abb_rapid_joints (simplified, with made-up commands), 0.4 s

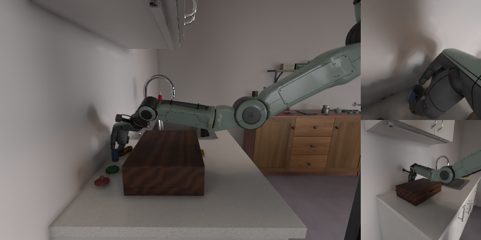R joints 6 51 47 -26 -54 57, 924 -148 50, 34 6 -94, 60 -78 17, 25, tips 19 26 148, 20 87 150, 7 52 89, -13 48 80. Torso joints 656. Base. Camera 628 582 354, 3 -97 -23, -100 -3 0
MoveAbsJ [6.5,50.6,46.8,-25.7,-53.9,57.3], v10, fine, tool0;
g_MoveTo 24.7;
Set_thumb [19.5,25.6,148.4];
Set_index [19.6,86.5,149.7];
Set_middle [7.5,52.2,89.3];
Set_ring [-13.2,48.4,79.7];
Set_torso [655.6];
Set_base [0.0,0.0,0.0];

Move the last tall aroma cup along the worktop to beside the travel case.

MoveAbsJ [6.4,50.6,45.8,-26.1,-52.9,57.9], v20, fine, tool0;
g_MoveTo 23.9;
Set_thumb [19.5,26.6,148.4];
Set_index [19.6,85.6,149.7];
Set_middle [7.4,52.2,89.4];
Set_ring [-13.2,48.4,79.6];
